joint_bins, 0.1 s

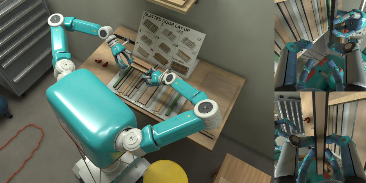R joints 109 56 -103 116 -24 19 -21, 399 5 947, -5 82 -57, -63 -47 -62, 27, tips 0 -20 122, 20 0 122, 0 20 122, -20 0 122. L joints 76 83 -62 129 -48 43 2, 364 130 983, 0 -80 -59, 69 -43 58, 45, tips 0 29 123, 29 0 123, 0 -29 123, -29 0 123. Torso joints 334. Base. Camera -163 -552 2005, 36 41 -84, 73 -69 -3

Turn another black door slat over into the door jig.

152 107 112 121 121 139 149 25 128 128 128 128 128 128 128 128 128 127 128 128 131 126 128 115 126 151 112 91 128 128 128 128 128 128 128 128 128 128 128 128 128 128 128 128
